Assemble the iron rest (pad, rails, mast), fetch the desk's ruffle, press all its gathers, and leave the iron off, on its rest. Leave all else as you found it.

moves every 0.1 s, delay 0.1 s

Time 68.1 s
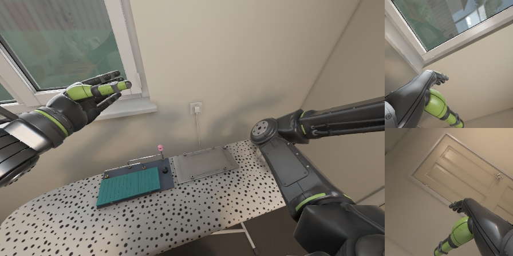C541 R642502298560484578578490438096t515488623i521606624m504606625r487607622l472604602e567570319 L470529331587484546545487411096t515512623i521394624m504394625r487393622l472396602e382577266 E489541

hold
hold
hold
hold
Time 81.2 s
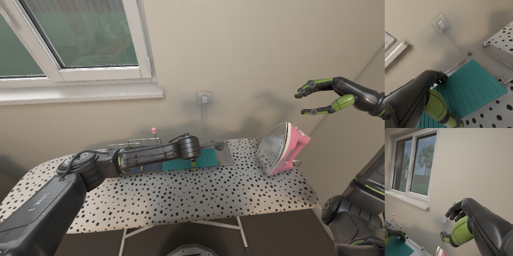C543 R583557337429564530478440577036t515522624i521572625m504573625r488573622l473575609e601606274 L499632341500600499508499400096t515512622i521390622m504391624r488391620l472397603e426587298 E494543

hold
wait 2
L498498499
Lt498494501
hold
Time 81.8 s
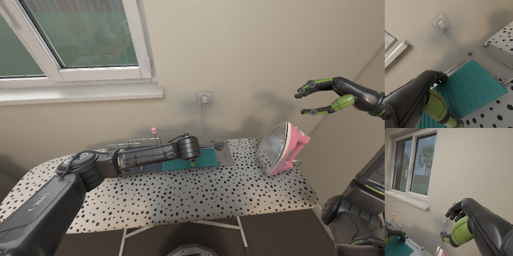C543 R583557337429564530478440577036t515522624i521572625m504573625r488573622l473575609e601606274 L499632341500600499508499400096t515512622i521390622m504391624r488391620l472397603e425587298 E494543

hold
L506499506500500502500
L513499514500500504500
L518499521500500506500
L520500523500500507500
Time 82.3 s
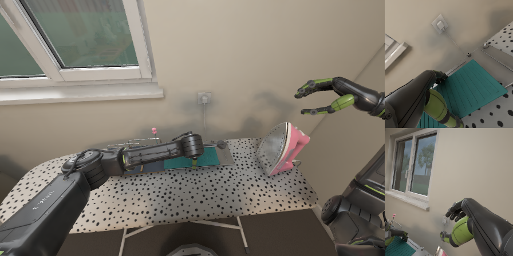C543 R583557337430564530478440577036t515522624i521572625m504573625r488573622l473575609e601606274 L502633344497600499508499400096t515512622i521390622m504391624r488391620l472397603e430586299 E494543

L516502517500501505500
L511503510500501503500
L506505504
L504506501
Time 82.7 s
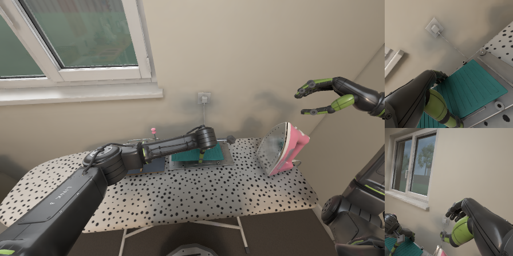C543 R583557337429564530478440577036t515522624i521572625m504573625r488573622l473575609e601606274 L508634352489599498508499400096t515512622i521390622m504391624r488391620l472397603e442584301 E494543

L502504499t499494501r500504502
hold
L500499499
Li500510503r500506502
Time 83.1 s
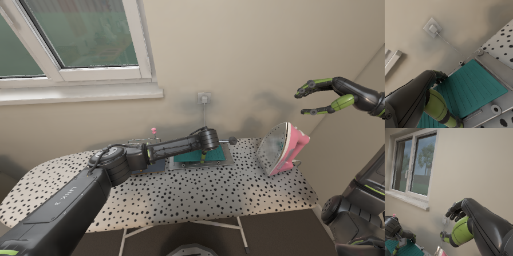C543 R583557337429564530478440577036t515522624i521572625m504573625r488573622l473575609e601606274 L510636353489599499508500400096t516513622i521390622m504391624r488391621l472397603e444585301 E494543

hold
hold
hold
L500499499
L501500499
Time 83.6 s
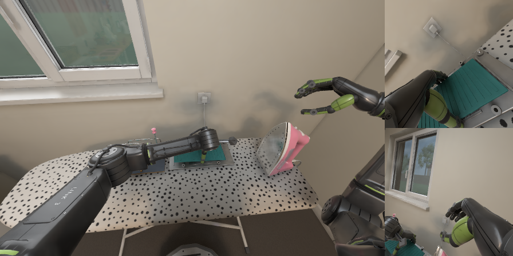C543 R583557337429564530478440577036t515522624i521572625m504573625r488573622l473575609e601606274 L510637353489599499508500400096t516513622i521391622m504392624r487392621l472397603e444585301 E494543

L503500499
L503499500t497493501i500509503r500506502
L503499499t498495501i500507502m500502500r500504501e507496502
L502499499t500498500i500502501m500501500r500502500
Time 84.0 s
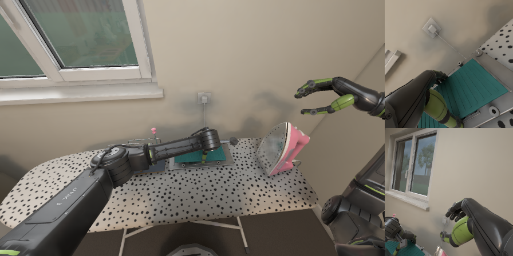C543 R583557337429564530478440577036t515522624i521572625m504573625r488573622l473575609e601606274 L511637353489599499508500400096t515513622i521391622m504392624r487392621l472397603e446585301 E494543

Lt502501500i500499499m500499499r500499499l500499499
Lt502503500i500497498m500497498r500497498l500497498
Lt502504499i500495497m500495497r500495497l500494496
Lt501509495i500492495m500492495r500493496l500492494
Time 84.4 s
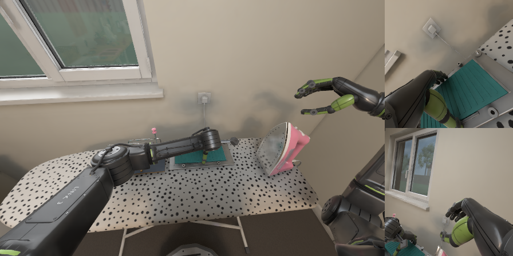C543 R583557337429564530478440577036t515522624i521572625m504573625r488573622l473575609e601606274 L512637353489599499508500400096t515515622i521390621m504390623r487391620l472396602e446584301 E494543

Lt500507496i500497498m500496498r501496498l500495496
Lt499504497i500501500m500499500l500497498
Lt499500500
Lt500498500
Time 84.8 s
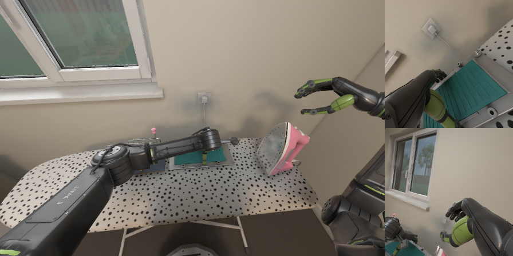C543 R583557337429564530478440577036t515522624i521572625m504573625r488573622l473575609e601606274 L512637353489599499508500400096t515523618i521385619m504385620r488385617l472389597e446584301 E494543

Li500500501
Lt500498500
Ll500499500
hold
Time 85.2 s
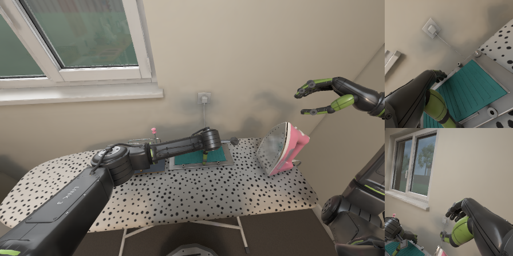C543 R583557337429564530478440577036t515522624i521572625m504573625r488573622l473575609e601606274 L512637353489599499508500400096t515520618i521386620m504385621r488385617l472388597e446584301 E494543

hold
L499488498
L497478497t500496503i500507504m500506504r500507504l500509506
L489472491500500499500t500490506i500513506m500512505r500513504l500514509
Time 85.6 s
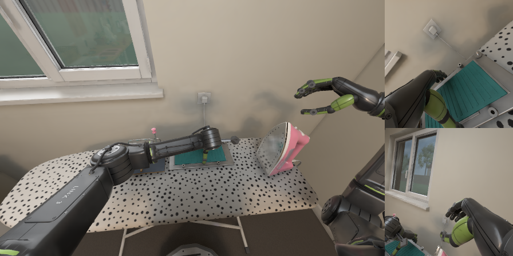C543 R583557337429564530478440577036t515522624i521572625m504573625r488573622l473575609e601606274 L512634353489599499508500400096t515520618i521386620m504385621r488385617l472390598e446583301 E494543

L479471482500500497500t500489505i500515505m500513504r500513504
L468473474500500495500t500489504i500513503m500512502r500511501l500508504
L461478469500500495500t500489501i500511500m500513500r500513500l500507503e452499493
L457483469500500495500i500511500m500512500r500512500l500507503e450498489
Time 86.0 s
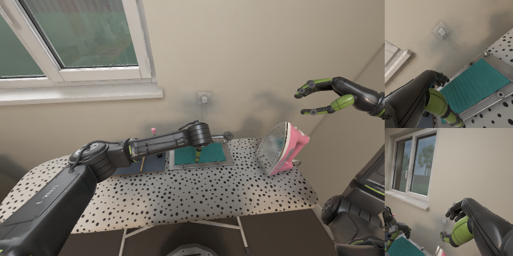C543 R582557337429564530478440577036t515522624i521572625m504573625r488573622l473575609e601606274 L502623345494600499508500400091t515508624i521403626m504400625r488401622l472404607e434581302 E494543

L455486473500500496500t500496500i500510500m500512500r500512500l500509502e450498485
L452491480500500497500t500491500i500511500m500512500r500512500l500514501e451498481
L449494486t500487500i500511500m500512500r499512500l500512500e451498477
L445497490i500511500m500512500r499512500l500511500e451495473
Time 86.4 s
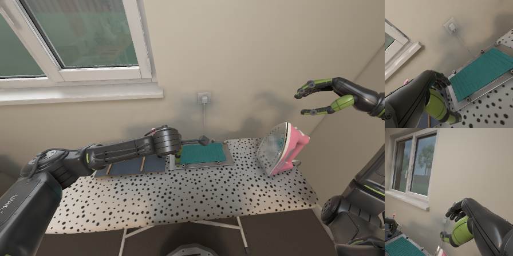C543 R583557337429564530478440577036t515522624i521572625m504573625r488573622l473575609e601606274 L480618335500600501508501400062t515495625i521418626m504418625r488419621l472420609e406580293 E494543

L445499493t500489500i500512500m500512500r500512500l500505500e453493469
L445499494t500489500i500507500m500511500r500505500l500505500e456491466
L445499494t500489500i500506500m500505500r500505500l500504500e457489462
L445499495t500489500i500504500m500503500r500503500l500504500
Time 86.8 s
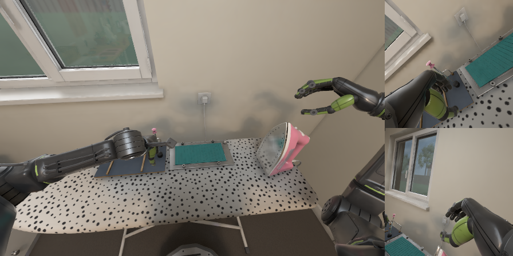C543 R583557337429564530478440577036t515522624i521572625m504573625r488573622l473575609e601606274 L456618333500600500507500400037t515482624i521429626m504431625r487428621l472427609e387576278 E494543

L447499498t500499500i500504500m500502500
L450500506t500495499i500506499m500503499
L455501515t500498500i500501500m500501500
L460501527t500493499i500502499m500501499
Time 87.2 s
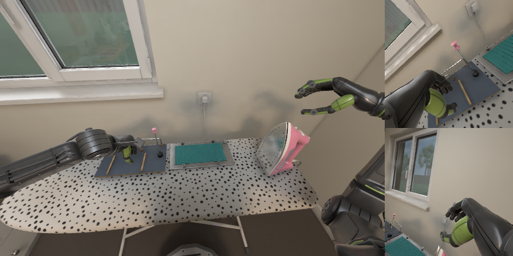C543 R583557338429564530478440577036t515522624i521572625m504573625r488573622l473575609e602606275 L435618336500600500507500400027t515476624i521435625m504433625r487431621l472430609e376572264 E494543

L465501535t500499500i500498500m500499500
L468501539i500498500e503496508
L470501539t500501501
L477501531
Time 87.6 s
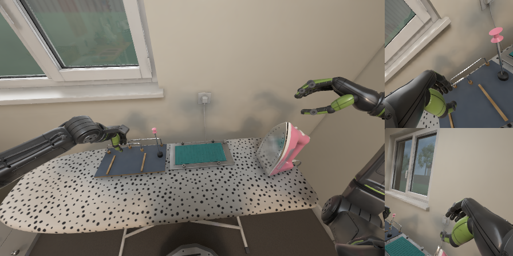C543 R583557338430564530478440577036t515522624i521572625m504573625r488573622l473575609e602606274 L422619350499600499507499400026t515474624i521433625m504433625r487431621l472430609e376571265 E494543

L485500520
L493499509
hold
hold
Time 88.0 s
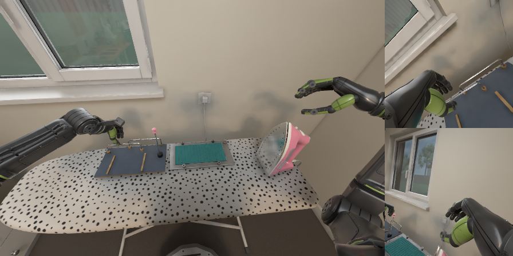C543 R583557337430564530478440577036t515522624i521572625m504573625r488573622l473575609e602606274 L417619358499600499507499400027t515474625i521433625m504432625r487431621l472430609e378571268 E494543

hold
hold
hold
L500499499500500499500
hold
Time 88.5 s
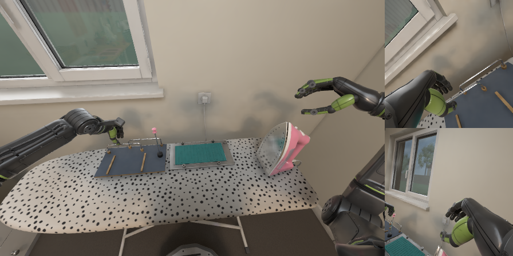C543 R583557337430564530478440577036t515522624i521572625m504573625r488573622l473575609e602606274 L417620358500600499507499400027t515474625i521433625m504432625r487431621l472430609e378571268 E494543

L500499499
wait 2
L501507501501500500500
L502514503
L502517503
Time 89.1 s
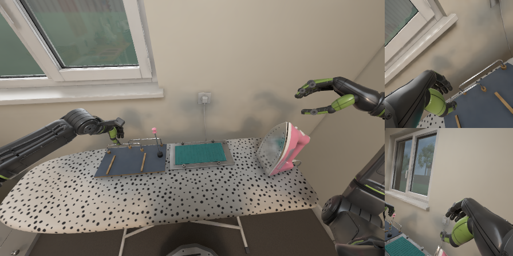C543 R583557337429564530478440577036t515522624i521572625m504573625r488573622l473575609e602606274 L417621358500600500507500400027t515474625i521433625m504432625r487431621l472430609e378571268 E494543

L501515501
L500513499
L500511499
L500507499
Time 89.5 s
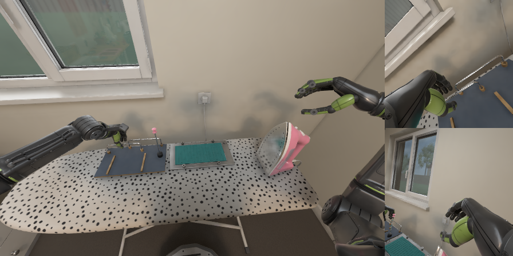C543 R583557337429564530478440577036t515522624i521572625m504573625r488573622l473575609e602606274 L418628359500600500507500400027t515474625i521433625m504432625r487431621l472430609e379575269 E494543

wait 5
L499498499
hold
hold
hold
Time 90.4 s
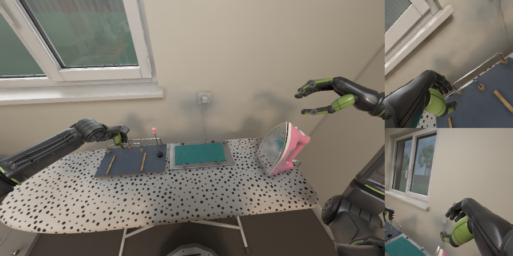C543 R583557337429564530478440577036t515522624i521572625m504573625r488573622l473575609e602606274 L418630359500600500507500400027t515474625i521433625m504432625r487431621l472430609e380575269 E494543

L500499498t500494499i500505500m500504500r500505500l500505500
L500499497
L500499497t500494500m500504500r500505500l500505500
L500499497i500505500m500504500r500505500l500506500
L500499497t500497500i500505500m500504500r500505500l500506500
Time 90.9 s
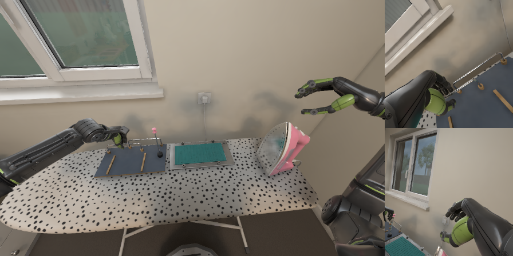C543 R583557337429564530478440577036t515522624i521572625m504573625r488573622l473575609e602606274 L418630359500600500507500400016t515468624i521438625m504437625r487437622l472436609e379575268 E494543

L500499497t500496500i500505500m500504500r500505500l500506500
L500498497t500495500i500505500m500504500r500505500l500506500
L500498497i500505500m500504500r500505500l500506500
L500499497t500495500i500505500m500504500r500505500l501506500
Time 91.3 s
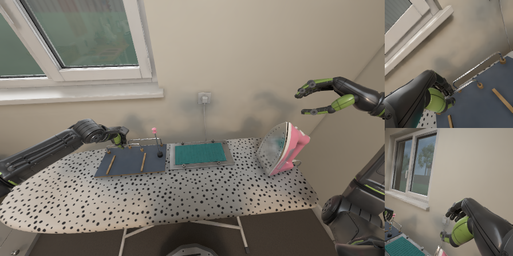C543 R583557337429564530478440577036t515522624i521572625m504573625r488573622l473575609e602606274 L418629358500600500507500400005t515463625i521444626m504442625r487444622l472444609e379575268 E494543

Lt500495500i500506500m500504500r500505500
Lt500499500i500501500m500504501r500502500
Lt500500499i500500499m500505500r500500499
Lt500494498i500505498m500500499r500502499l500504500
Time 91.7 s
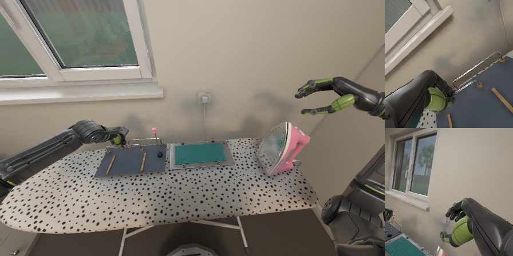C543 R583557338429564530478440577036t515522624i521572625m504573625r488573622l473575609e602606274 L418629357500600500507500400002t515464625i521448626m504447626r487446622l473447609e379575267 E494543

Lt501488497i500505499m500500499
L500498499t501486496r501500500
L500491499t501487497r501500500
L500484499t500489497i500506498m500501499r501502499
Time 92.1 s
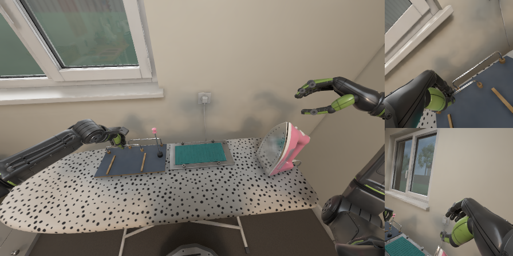C543 R583557337429564530478440577036t515522624i521572625m504573625r488573622l473575609e602606274 L418628357500600500507500400000t515461625i521447626m504446625r488446622l473451609e379574267 E494543

L500479496r500502499
L502479491t501493498i499508497
L510482481499501501500e494490494
L519487471497503501500
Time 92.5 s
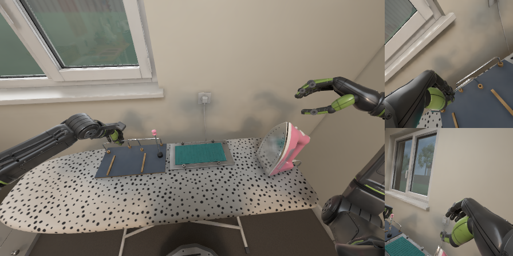C543 R583557337429564530478440577036t515522624i521572625m504573625r488573622l473575609e602606274 L419621355500600500507500400000t515459624i521449626m504447624r488447621l473451609e377572266 E494543

L526493464496503501500
L531497462495503501500
L535499465495504501500
L538500471496503501500
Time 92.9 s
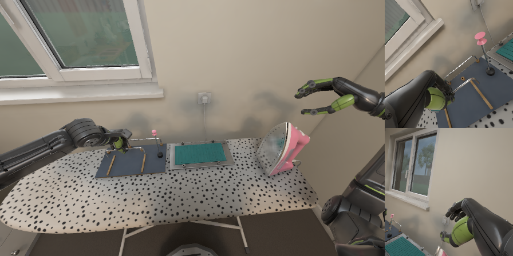C543 R583557338429564530478440577036t515522624i521572625m504573625r488573622l473575609e602606274 L432619338498600494502494400000t515459625i521449626m504447624r488447621l473451609e376571265 E494543

L544501482497502501500
L548502494e524509533
L551503500e530508537
L551503501
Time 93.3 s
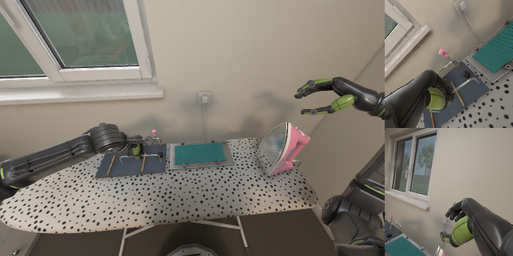C543 R583557338430564530478440577036t515522624i521572625m504573625r488573622l473575609e602606274 L449620334497600492500492400000t515459625i521449626m504447624r488447621l473451609e382574273 E494543

L552502501
L552502501
L552502502
L550503501e544505527
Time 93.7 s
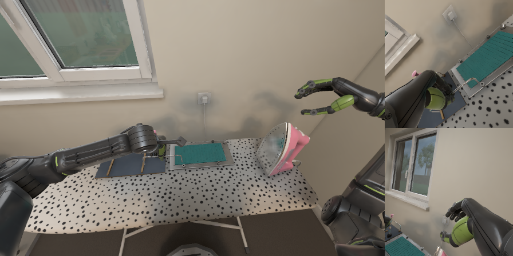C543 R583557337429564530478440577036t515522624i521572625m504573625r488573622l473575609e601606274 L475621335497600492500492400000t515459625i521449626m504447624r488447621l473451609e403579291 E494543

L551503501e546504524
L550502501e547504520
L549501501i500506498e547504516
L544501501e542502512
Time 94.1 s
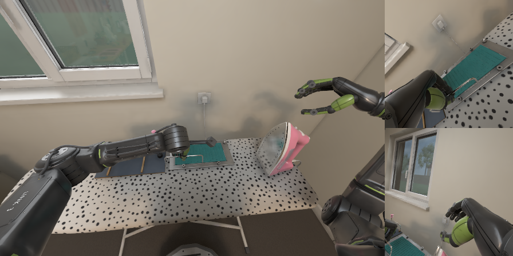C543 R583557337429564530478440577036t515522624i521572625m504573625r488573622l473575609e601606274 L494623335497600492500492400000t515459625i521449626m504447624r488447621l473451609e418580298 E494543

L535501500e535499509
L523501500e524500505
L511499500500500499500
L502499499
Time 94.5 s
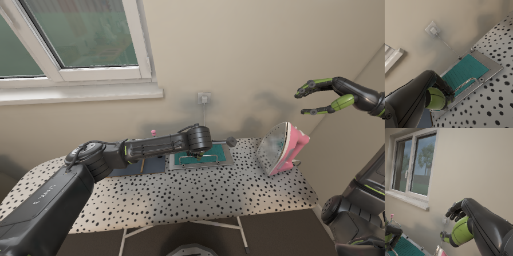C543 R583557337429564530478440577036t515522624i521572625m504573625r488573622l473575609e601606274 L507623336497600492500492400000t515459625i522449626m504447624r488447621l473451609e432580302 E494543

hold
hold
hold
L504501502500498501500
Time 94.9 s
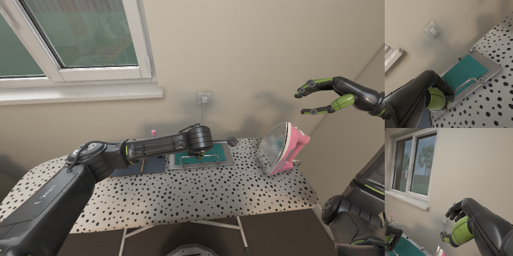C543 R583557337429564530478440577036t515522624i521572625m504573625r488573622l473575609e601606274 L508623336497600491500491400000t515459625i522449626m504447624r488447621l473451609e433581302 E494543

L508503504500496502500
L507504502500497502500
L502504500
L499504498
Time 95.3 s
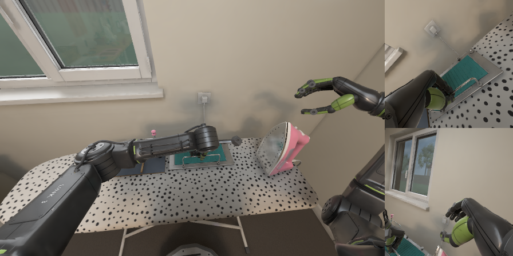C543 R583557337429564530478440577036t515522624i521572625m504573625r488573622l473575609e601606274 L510625337495599491504491400000t515459625i522449626m504447624r488447621l473451609e437581302 E494543

L498504498
L499506498
L499508499
L500508499
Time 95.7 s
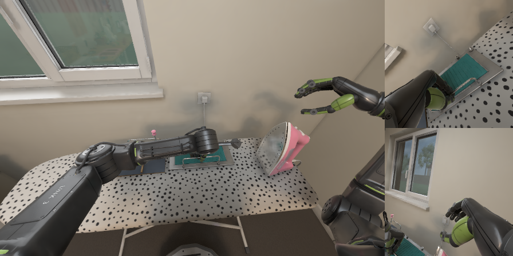C543 R583557337429564530478440577036t515522624i521572625m504573625r488573622l473575609e601606274 L510628337495599491504491400000t515459625i522449626m504447624r488447621l473451609e438583302 E494543

L499507499
L499504498
hold
Lr500499500
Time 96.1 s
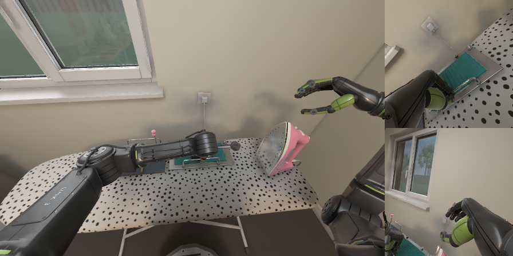C543 R583557337429564530478440577036t515522624i521572625m504573625r488573622l473575609e601606274 L510630337495599491504491400000t515459624i522449626m504447624r488447621l473451610e437584301 E494543

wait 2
Lt501497499i499503499
Lt500501500i500501500r500501500
Lt500502500i500498500m500498500r500499500l500498500
Lt500504500i501493501m500495500r500496500l500496500
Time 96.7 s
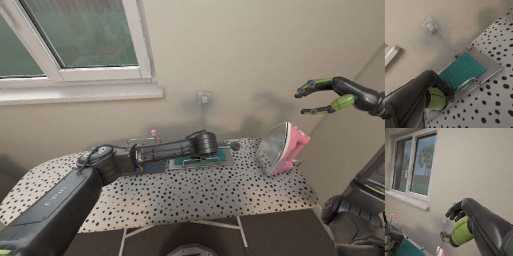C543 R583557337429564530478440577036t515522624i521572625m504573625r488573622l473575609e601606274 L510631337495599491504491400000t515460625i522448626m504447624r488447621l473451609e437584301 E494543

Lt500510499i501487500m500489500r500491500l500485500
Lt500514499i501480498m500489501r500490500l500482500
Lt500510500i499487499r500491501
Lt500505500i499494499m500496501r500494501
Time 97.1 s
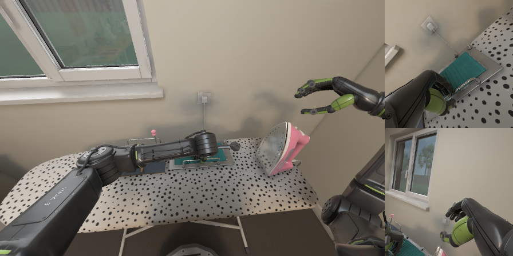C543 R583557337429564530478440577036t515522624i521572625m504573625r488573622l473575609e601606274 L510631337495599491504491400024t515473624i522433625m504435625r488436621l473434609e437584301 E494543

hold
Lt500499500
Li500501500
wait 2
L499489499
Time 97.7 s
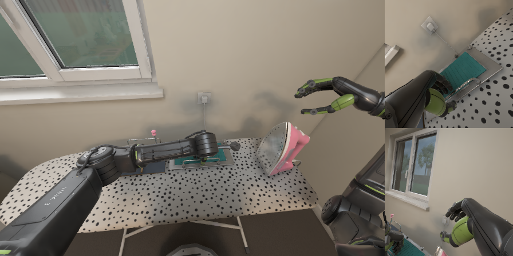C543 R583557337429564530478440577036t515522624i521572625m504573625r488573622l473575609e601606274 L510631337495599491504491400024t515473624i521434625m504434625r488433622l473432609e437584301 E494543

L496480499t500502500i500499500m500498500r500498500l499498500
L483478498501500500500
L468482496e470490499
L455487496502499499500l500499500
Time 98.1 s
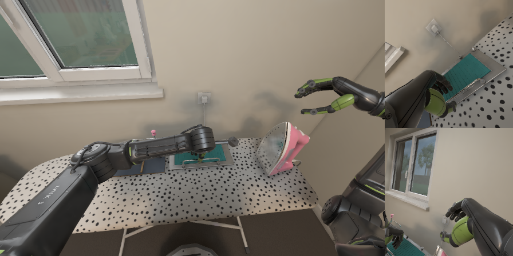C543 R583557337429564530478440577036t515522624i521572625m504573625r488573622l473575609e601606274 L505624336495600492505492400027t515474624i521433625m504432625r488432622l472430609e434582302 E494543

L447492495
L445495495502499499500
L446495495502499499500
L447495495502499499500e451493476
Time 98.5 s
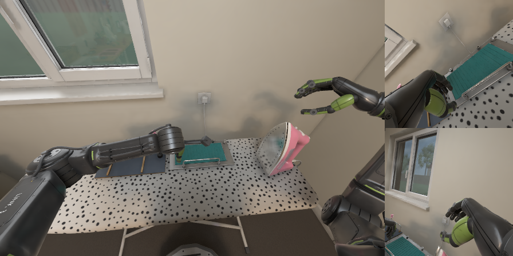C543 R583557337429564530478440577036t515522624i521572625m504573625r488573622l473575609e601606274 L481620335497600495506496400027t515474624i521433625m504432625r488431622l472430609e409580294 E494543

L446496495e452490472
L445495495502499499500e454491467
L446495495502499499500e457491464
L449496499502499499500e464490465
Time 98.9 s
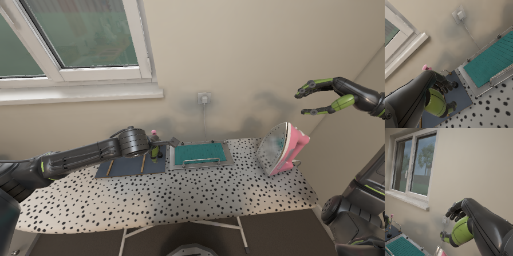C543 R583557337429564530478440577036t515522624i521572625m504573625r488573622l473575609e601606274 L461619334499600498507498400027t515474624i521433625m504432625r488431622l472429609e393577284 E494543

L454497506
L464499517501499499500
L475501529
L485502541
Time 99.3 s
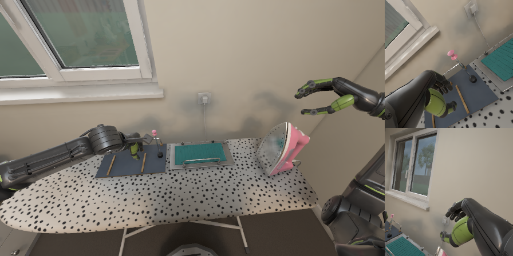C543 R583557338430564530478440577036t515522624i521572625m504573625r488573622l473575609e602606275 L443619339500600500508500400027t515474624i521433625m504432625r488431622l472429609e381573272 E494543

L492503548
L495504550501500500500e519500524
L496504546
L497503536
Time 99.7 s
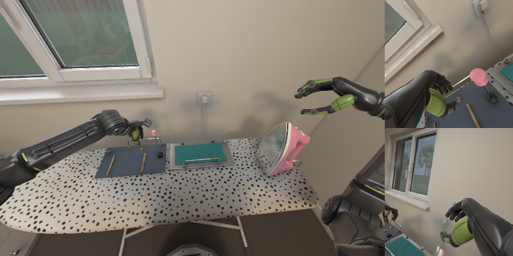C543 R583557337429564530478440577036t515522624i521572625m504573625r488573622l473575609e601606274 L439621362500600499508499400027t515474624i521433625m504432625r488431622l472429609e388573281 E494543

L498501525
L499500512
hold
hold
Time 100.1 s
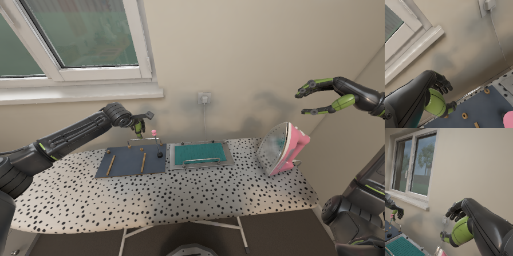C543 R583557337429564530478440577036t515522624i521572625m504573625r488573622l473575609e602606274 L439621369500600500508500400027t515474624i521433625m504432625r488431622l472429609e392574284 E494543

hold
hold
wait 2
L502503495
L505507491
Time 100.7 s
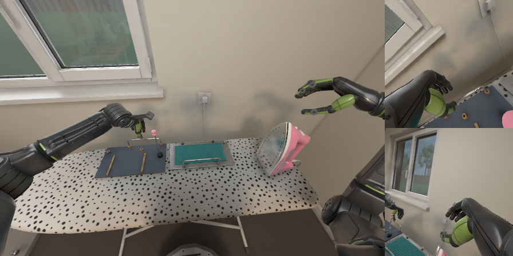C543 R583557337429564530478440577036t515522624i521572625m504573625r488573622l473575609e602606274 L439622369500600500508500400027t515474624i521433625m504432625r488431622l472429609e392574284 E494543

L504511491
L501512495
L500512498
L499511499
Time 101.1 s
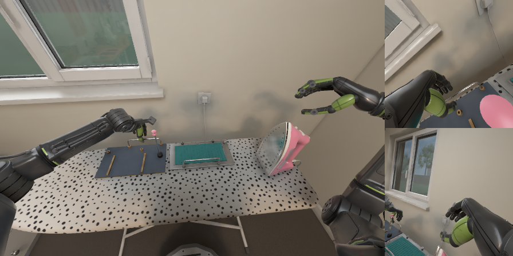C543 R583557337429564530478440577036t515522624i521572625m504573625r488573622l473575609e602606274 L441626366500600500508500400027t515474624i521433625m504432625r488431622l472429609e392576283 E494543

L499507499
hold
L500499499
hold
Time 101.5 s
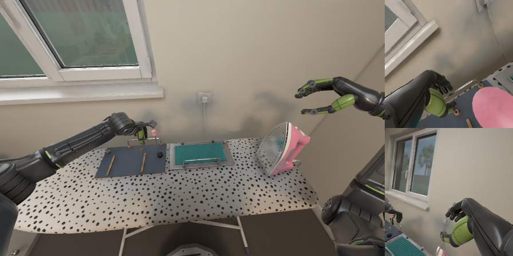C543 R583557337429564530478440577036t515522624i521572625m504573625r488573622l473575609e602606274 L441629366500600500508500400027t515474624i521433625m504432625r488431622l472429609e392578283 E494543

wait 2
L499499498t500495500i500505500m500505500r500506500l500505500
L499499497
L499499497i500505500r500506500l500505500
L500499497t500496500i500505500m500505500r500506500l500506500
